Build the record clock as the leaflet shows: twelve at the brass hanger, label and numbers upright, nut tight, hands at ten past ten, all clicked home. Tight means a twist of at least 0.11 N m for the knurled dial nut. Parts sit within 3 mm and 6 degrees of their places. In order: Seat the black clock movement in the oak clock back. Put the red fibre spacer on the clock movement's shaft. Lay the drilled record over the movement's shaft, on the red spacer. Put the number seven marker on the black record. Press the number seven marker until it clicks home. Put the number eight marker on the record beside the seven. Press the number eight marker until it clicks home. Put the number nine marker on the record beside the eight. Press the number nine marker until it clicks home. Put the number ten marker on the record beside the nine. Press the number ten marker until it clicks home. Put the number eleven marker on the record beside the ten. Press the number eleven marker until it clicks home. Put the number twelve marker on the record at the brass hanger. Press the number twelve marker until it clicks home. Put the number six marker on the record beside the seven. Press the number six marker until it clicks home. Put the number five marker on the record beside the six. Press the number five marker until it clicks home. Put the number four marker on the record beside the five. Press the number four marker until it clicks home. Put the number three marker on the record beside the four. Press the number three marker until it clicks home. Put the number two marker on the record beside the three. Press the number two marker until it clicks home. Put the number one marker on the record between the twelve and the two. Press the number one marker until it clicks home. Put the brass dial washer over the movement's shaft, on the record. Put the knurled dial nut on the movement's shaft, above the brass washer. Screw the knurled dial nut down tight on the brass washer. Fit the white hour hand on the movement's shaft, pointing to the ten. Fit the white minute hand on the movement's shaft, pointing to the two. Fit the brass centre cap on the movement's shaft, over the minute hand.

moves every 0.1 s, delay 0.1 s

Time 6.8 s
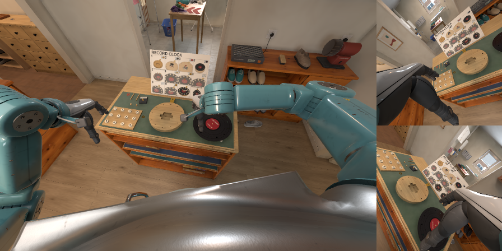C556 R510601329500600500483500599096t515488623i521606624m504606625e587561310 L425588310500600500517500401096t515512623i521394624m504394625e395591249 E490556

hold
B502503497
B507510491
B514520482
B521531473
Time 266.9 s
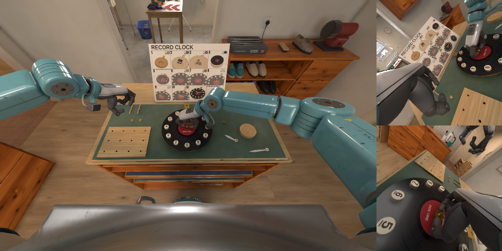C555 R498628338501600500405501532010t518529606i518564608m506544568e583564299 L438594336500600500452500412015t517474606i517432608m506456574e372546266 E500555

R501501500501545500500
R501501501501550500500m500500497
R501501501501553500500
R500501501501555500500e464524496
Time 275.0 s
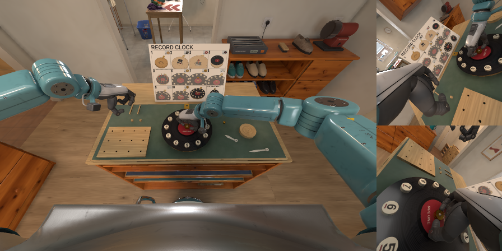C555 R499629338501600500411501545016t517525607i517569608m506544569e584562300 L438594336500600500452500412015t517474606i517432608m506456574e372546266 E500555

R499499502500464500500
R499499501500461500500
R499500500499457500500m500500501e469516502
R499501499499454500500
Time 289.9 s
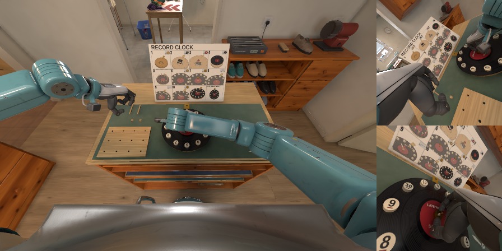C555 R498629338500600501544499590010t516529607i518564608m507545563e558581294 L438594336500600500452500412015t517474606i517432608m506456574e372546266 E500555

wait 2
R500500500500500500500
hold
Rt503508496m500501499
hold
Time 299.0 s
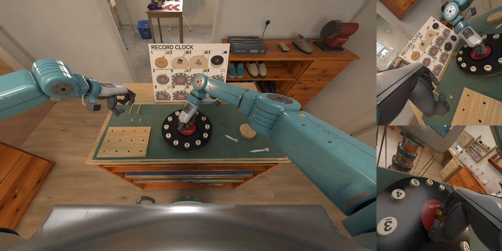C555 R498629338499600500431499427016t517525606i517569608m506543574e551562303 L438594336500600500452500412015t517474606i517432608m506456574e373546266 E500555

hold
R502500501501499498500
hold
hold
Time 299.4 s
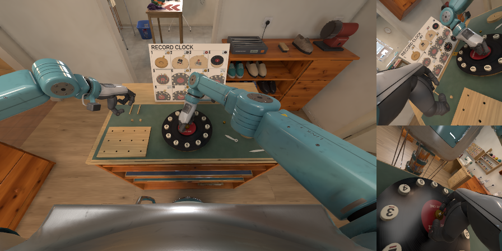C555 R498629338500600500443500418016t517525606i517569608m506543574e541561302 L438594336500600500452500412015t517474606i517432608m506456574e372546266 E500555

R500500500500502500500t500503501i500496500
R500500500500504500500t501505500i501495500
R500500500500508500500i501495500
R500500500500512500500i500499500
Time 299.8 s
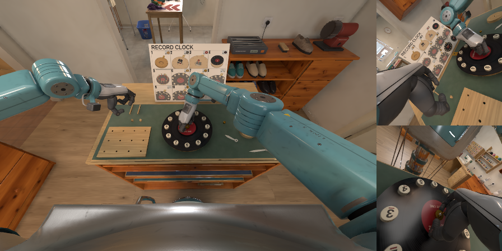C555 R498629338500600500441500420012t517527607i517566608m506543574e543561302 L438594336500600500452500412015t517474606i517432608m506456574e373546266 E500555

R501501501500521500500t500499500i500498499
R501501501500530500500t500504498i501493497m500500498e550505501
R501500501500540501500t500509496i502488494m500500497
R501500501500548501500t501510495i502488494m500500497
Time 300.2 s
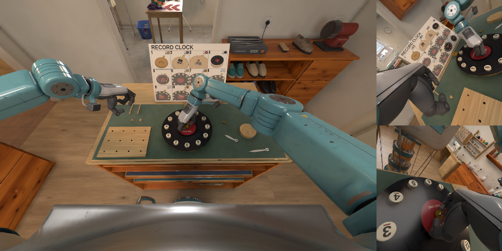C555 R498629338501600500420501440010t517529606i518565608m506543573e559563303 L438594336500600500452500412015t517474606i517432608m506456574e373546266 E500555

R502500501500548501500t501512495i502487494m500500497
R502500501500544501500m500500497e537491495
R502500500500540500500m500500497
R501500500500538500500m500500497e518494497
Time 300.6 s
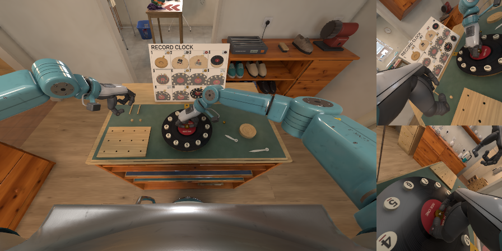C555 R498629338501600500400501502009t518530606i518564608m506543569e579563301 L438594336500600500452500413015t517474606i517432608m506456574e372546266 E500555

R501500500500537501500
R501501499500538501500i503486493m500500497
R501501499500542500500
R500501500501546500500
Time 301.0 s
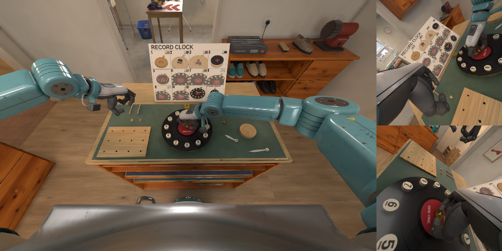C555 R498629338501600499416501554009t518530606i518564608m506543566e584563299 L438594336500600500452500412015t517474606i517432608m506456574e372545266 E500555

R500501501501550500500m500501498
R500501501501552500500
R500501500501553500500e462521497
R500500500501550499500
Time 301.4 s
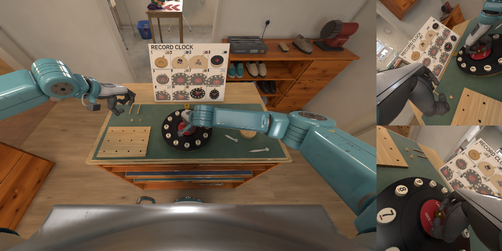C555 R499629338500600500471500596010t517529606i519564608m506544563e577574296 L438594336500600500452500412015t517474606i517432608m506456574e372545266 E500555

R500500500500539499500
R500500501500528499500
R501500501500522499500
R501500501500518499500
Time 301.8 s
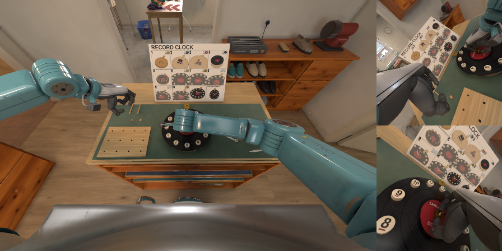C555 R499629337499600500528500596010t517529606i519564608m506544563e563579295 L438594336500600500452500412015t517474606i517432608m506456574e373546266 E500555

R500501501500511499500
hold
hold
R501500501500497499500t502508497i501491496
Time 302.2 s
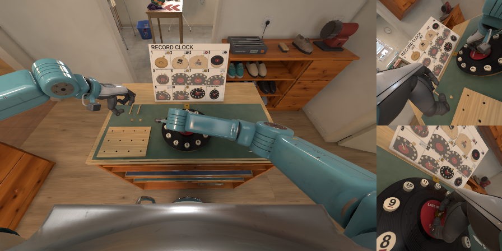C555 R499629338499600501544500590010t517529606i519564608m506544563e558581294 L438594336500600500452500412015t517474606i517432608m506456574e372546266 E500555

R501500501500493499500t500502499i500498499
R501501501500484499500t500499500i500501500e515494504
R500501501499474499500t499498500i500502500
R501501502499460499500t499497500i500502500
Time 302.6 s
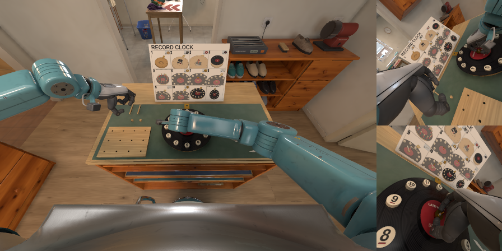C555 R499629338500600501533499594010t517529607i519565609m506544563e562580295 L438594336500600500452500412015t517474606i517432608m506456574e373546266 E500555

R501501501499449500500t499497500i500502499e545483504
R501501500499443500500t499497500i500503500
R500500500499442500500m500500501
R500500500500447500500t501500500i499502500m500499504e524472506
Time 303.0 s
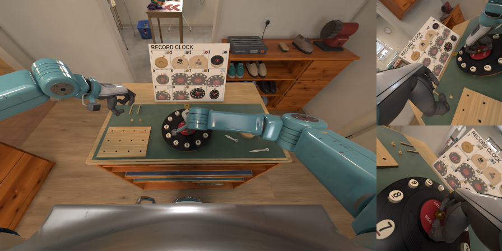C555 R498629338500600500468500595016t516525607i519567608m506544563e578573297 L438594336500600500452500412015t517474606i517432608m506456574e372545266 E500555

R500500500500453500500t501501500m500499504e512466511
R500500501499458500500
R501500502499462501500
R500500503500465501500m500500502
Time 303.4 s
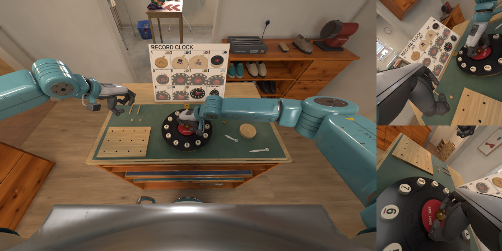C555 R498629337501600500414501551016t517525607i518569608m506543567e584561300 L438594336500600500452500412015t517474606i517432608m506456574e372546266 E500555

R500500502500466500500
R499499501500462500500e480514501
R499500500500458500500m500500503e471521500
R499500499500455500500m500500504
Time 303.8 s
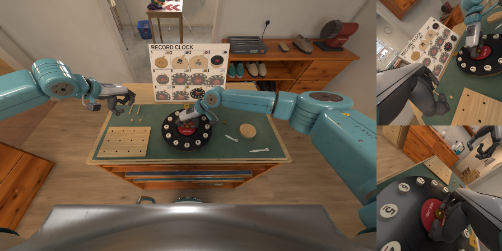C555 R499629338501600501400501502016t517525607i518569608m506543569e579561302 L438594336500600500452500412015t517474606i517432608m506456574e372546266 E500555

R499501499500452500500i499499500m500500504
R499500500500452500500
R499500500500459499500m500500502
R500499500500468499500
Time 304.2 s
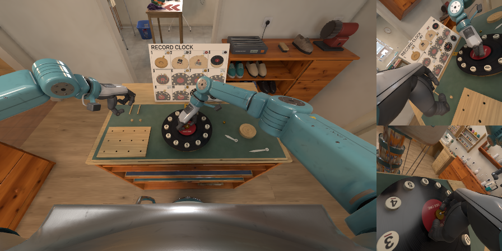C555 R498630338499600500421500439015t517525607i517568608m506543573e558564303 L438594336500600500452500412015t517474606i517432608m506456574e372546266 E500555

R500499500501482499500
R500499500501493499500
hold
hold
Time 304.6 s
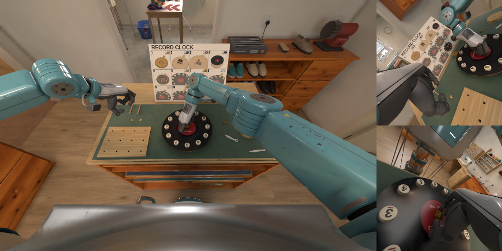C555 R498629337499600500443499418015t517525607i517568608m506543574e542561302 L438594336500600500452500412015t517474606i517432608m506456574e373546266 E500555

R499501500501502499500t501503500i501497500
R498501500500505499500t501505500i501495500
R500500500500508500500i501495500
R500500500500512500500t500501500i500499500
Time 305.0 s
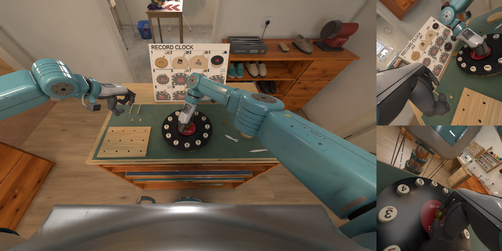C555 R498629338500600500440500420012t517528607i518566608m506543574e543562302 L438594336500600500452500412015t517474606i517432608m506456574e373546266 E500555

R500500500500520500500t500503498i500496498m500500499
R500500500500528500500t500508496i501491495m500500497e546506501
R501500500500531501500t501511495i502488494
R501500500500531501500m500500497
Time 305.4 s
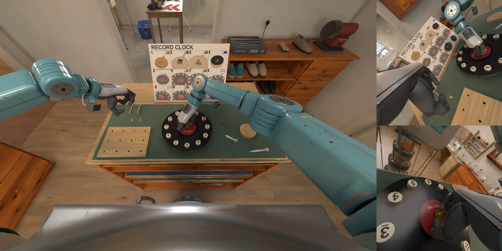C555 R498629338501600501420501439009t517529606i518564607m506543573e558564303 L438594336500600500452500412015t517474606i517432608m506456574e373546266 E500555

R500500500500530501500t502513495i502487494m500500497
R500500500500530501500m500500497e532498496
R500500500500530501500m500500497
R501500500500530501500m500500497
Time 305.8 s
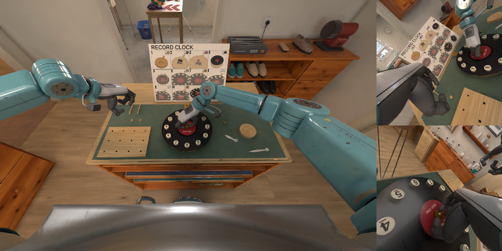C555 R498629338501600501402501480009t517529606i518564608m506543569e573565302 L438594336500600500452500412015t517474606i517432608m506456574e372546266 E500555

R501500500500530500500
R500500500499530500500m500500497
R500500500499530501500
R500501499500530501500
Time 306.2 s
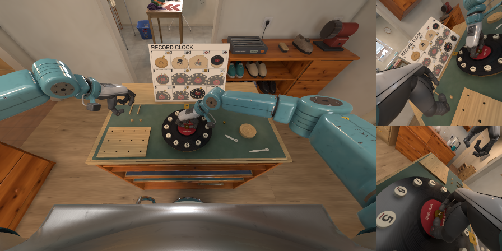C555 R498629338501600501403501523009t517529607i518564608m506543565e582562301 L438594336500600500452500412015t517474606i517432608m506456574e372546266 E500555

R500501499500530500500m500501499
R500500499500530500500
R500500500500530500500
R500500500500531501500
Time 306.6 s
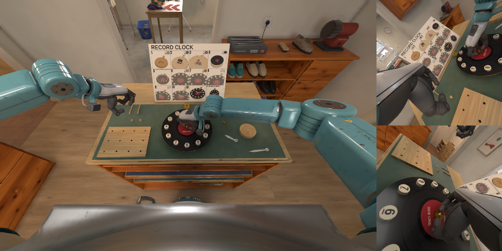C555 R498629338501600500421500561009t516529607i518564608m506544563e584565299 L438594336500600500452500412015t517474606i517432608m506456574e372546266 E500555

R500501500500531500500
R499501500500530500500
R499501500500530500500e482513499
R500501500500531500500
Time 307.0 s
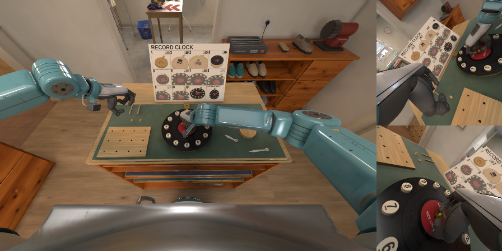C555 R498629338500600500454500589009t515529607i518564608m506544563e580572296 L438594336500600500452500412015t517474606i517432608m506456574e372546266 E500555

R500501500500531499500
R500500500499529499500t506512494m500501499
R500501500499523499500
R499501500500516499500
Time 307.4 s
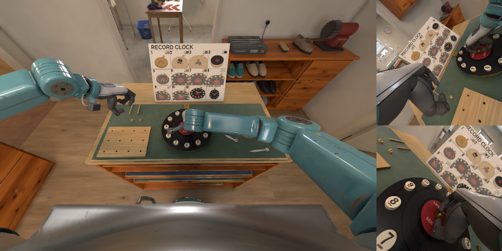C555 R498629337500600500495500600009t514530607i518564608m506545563e572577296 L438594336500600500452500412015t517474606i517432608m506456574e372545266 E500555

R500500500500500500500
hold
hold
hold
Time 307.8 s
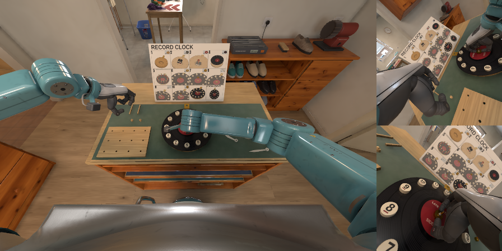C555 R498629337499600501502499600010t515529607i518564608m506545562e570578295 L438594336500600500452500412015t517474606i517432608m506456574e372545266 E500555

hold
R499500500499502500500
R499500500499506499500
R498500499499512499500
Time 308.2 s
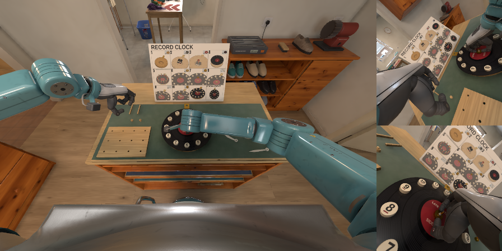C555 R498629337499600500503500600010t515529607i518564608m506545562e570578295 L438594336500600500452500412015t517474606i517432608m506456574e372545266 E500555

R498500499499515499500
R498500499499514499500
R498500499500509499500t507513494
R498500499500504500500
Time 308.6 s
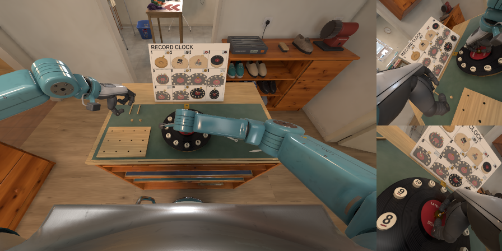C555 R498629337500600500521500598010t514530607i518564608m506545562e565579295 L438594336500600500452500412015t517474606i517432608m506456574e372545266 E500555

hold
hold
R500500500500500500500
hold
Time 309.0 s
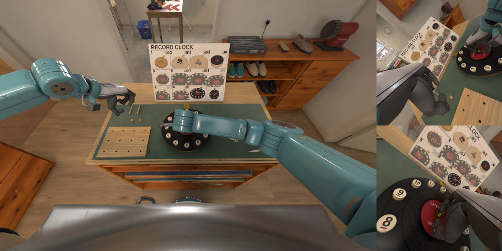C555 R498629337500600500522500598010t514530607i518564608m506545562e564580295 L438594336500600500452500412015t517474606i517432608m506456574e372545266 E500555

hold
R499500500
R500500500500500500500
Rt508513494i502488494
hold
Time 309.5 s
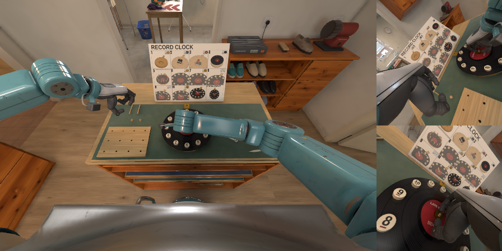C555 R498629337499600501521499598010t514529607i518564608m506545562e565580295 L438594336500600500452500412015t517474606i517432608m506456574e372545266 E500555

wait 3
Rt505512495i502489495
Rt503506498i501495498
Rt500499500i500501500
hold
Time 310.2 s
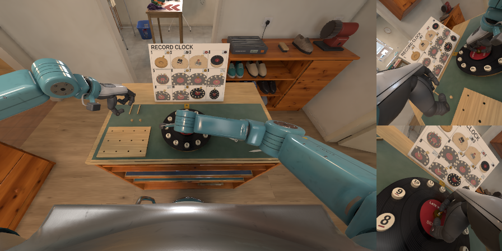C555 R499629337499600501521499598010t516529607i518563608m506545562e565580295 L438594336500600500452500412015t517474606i517432608m506456574e372545266 E500555

Rt500498500i500502500
Rt500497500i500502499
Rt500495501i500503499
Rt500496500i499504500m500499505
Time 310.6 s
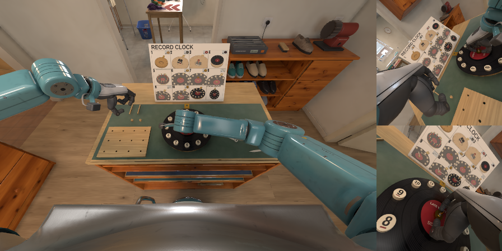C555 R498629337499600501521499598014t516527607i517566608m506545562e565580295 L438594336500600500452500412015t517474606i517432608m506456574e372545266 E500555

Rt500499499m500498507
Rt501501499i500501500m500498507
R500500500m500500506
R499494500499501499500m500500505
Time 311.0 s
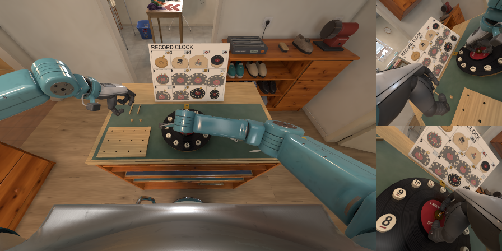C555 R498629337499600501521499598017t516524607i517570608m506543569e565580295 L438594336500600500452500412015t517474606i517432608m506456574e372545266 E500555

R498486500499502499500
R503479499
R510476497
R525480494500499500500
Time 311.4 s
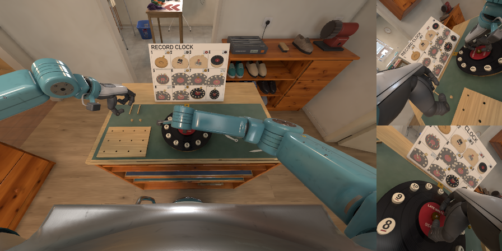C555 R498624337500600500523500597017t517524606i517569608m506543574e564578296 L438594336500600500452500412015t517474606i517432608m506456574e373545266 E500555

R541487490499498500500e542494496
R551494487e552495490
R554498487500498500500e554495484
R555500486e555494479
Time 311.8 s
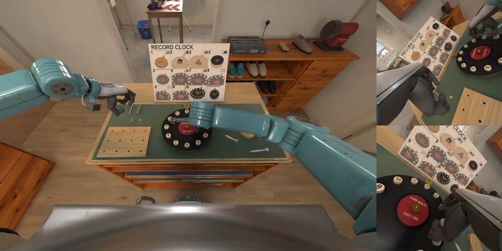C555 R513618333500600500521500598017t517524606i517569608m506543574e580576294 L438594336500600500452500413015t517474606i517432608m506456574e372545266 E500555

R555500487499499500500
R554500487499498500500
R554501486
R551503487500499499500
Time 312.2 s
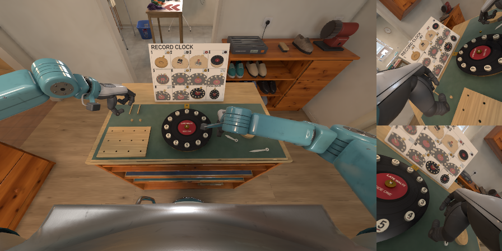C555 R537617328500600500518500598017t517524606i517569608m506543574e603572283 L438594336500600500452500412015t517474606i517432608m506456574e372545266 E500555

R547506488500499499500e539480466
R535509492499499500500
R521511495499499500500
R509509498
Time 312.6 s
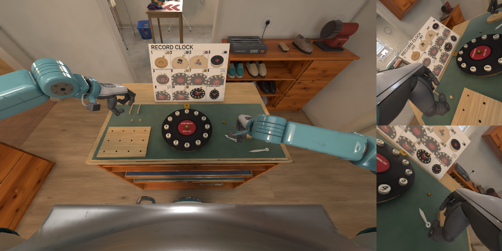C555 R556620323500600500517500599017t517524606i517569608m506543574e619565270 L438594336500600500452500412015t517474606i517432608m506456574e372546266 E500555

hold
hold
R500500500
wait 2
R500508500t500504500i500496500
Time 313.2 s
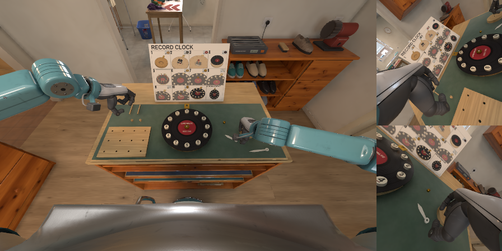C555 R558622322500600499516501599017t517524606i517569608m506543574e621565268 L438594336500600500452500412015t517474606i517432608m506456574e372546266 E500555

R500517501t500503499i500497499
R501524501t500501500i500498500
R501526500t500501499i500498499
R500522499t501505498i501493498m500500498
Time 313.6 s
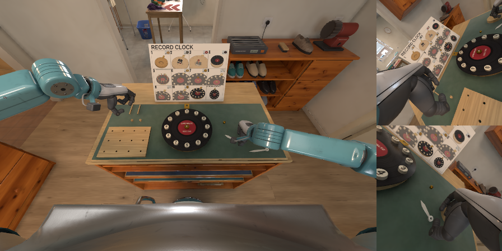C555 R558630323500600499516501599013t517527606i517567607m506543574e620568267 L438594336500600500452500412015t517474606i517432608m506456574e372546266 E500555

R500516500t500499500i500499500m500501500
R500512500t500503499i500497499m500500499
R500509500t500499501i499503501m500500502
R500505500m500500501
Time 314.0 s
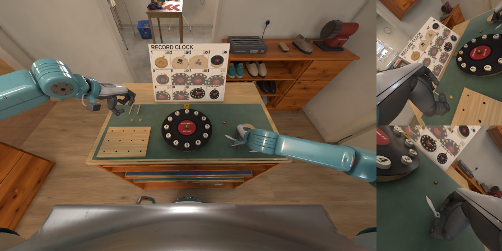C555 R558636322500600499516501599008t517530605i518563606m506543573e619571266 L438594336500600500452500412015t517474606i517432608m506456574e372546266 E500555

hold
Rt500499501
Ri500502502
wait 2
Rt500505500i500496501
R500501500
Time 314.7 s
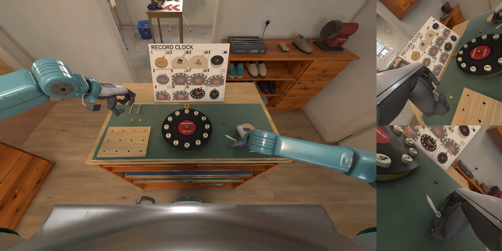C555 R558637323500600500516500599010t517529606i518565607m506543574e618571266 L438594336500600500452500412015t517474606i517432608m506456574e372546266 E500555

Ri500495500
R500501499t500502500i500495500
Ri500495500
Rt500502500i500495500
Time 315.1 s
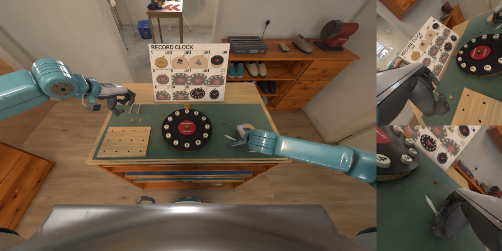C555 R558636323500600500516500599003t517534607i518560608m506543574e619571266 L438594336500600500452500412015t517474606i517432608m506456574e372546266 E500555

Rt500499499i500499499
Rt501501498i501498498m500500497
hold
Rt501503499i501497499m500500497
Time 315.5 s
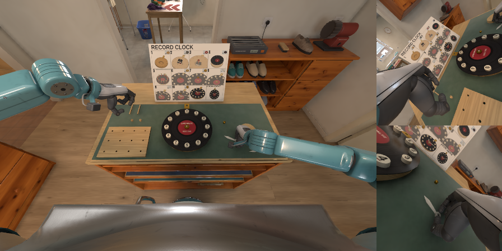C555 R558637323500600499516501599003t518533606i519559607m506543572e619571266 L438594336500600500452500412015t517474606i517432608m506456574e372546266 E500555

Rm500500497
Rm500500497
Ri500496499m500500497
R500499500m500500497
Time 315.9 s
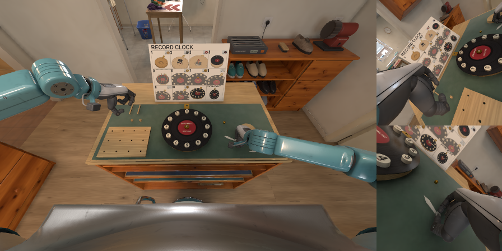C555 R558637323500600499516501599002t518534606i519559607m506543569e619571266 L438594336500600500452500412015t517474606i517432608m506456574e372546266 E500555

R500496500
R500492500t500503499m500501498
R500487500
R500478501
